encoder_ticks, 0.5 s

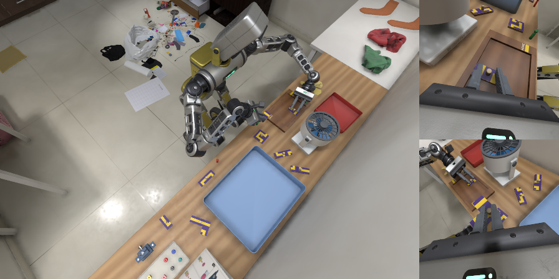R joints 66 42 -31 129 -97 87 18, 402 -81 215, 43 63 -64, 83 -56 0, 10. L joints 61 67 -66 94 -50 58 -70, 475 217 37, 17 -81 -55, -98 -21 0, 28. Torso joints 244. Base. Camera 567 -647 1090, -28 30 -91, 72 69 1
2794,2529,1691,3511,944,3033,2255,10,2741,2811,1292,3115,1484,2713,1249,28,244,0,0,2048

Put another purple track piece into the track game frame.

2836,2382,1556,3464,797,3019,2330,0,2780,2839,1303,3092,1512,2775,1245,29,244,0,0,2048
